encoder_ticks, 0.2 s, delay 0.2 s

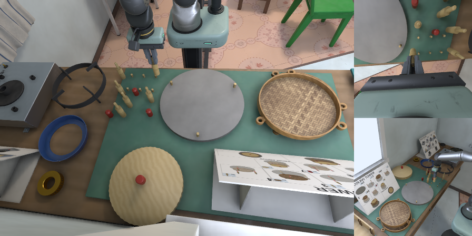R joints 0 9 -11 109 2 62 -12, 467 -75 158, 0 0 -100, 0 -100 0, 9. Torso joints 485. Camera 954 124 668, -45 -15 -88, -11 99 -11
2051,2153,1927,3283,2067,2758,1916,9,485

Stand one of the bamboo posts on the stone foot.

2003,2175,1958,3292,2068,2726,1994,0,485
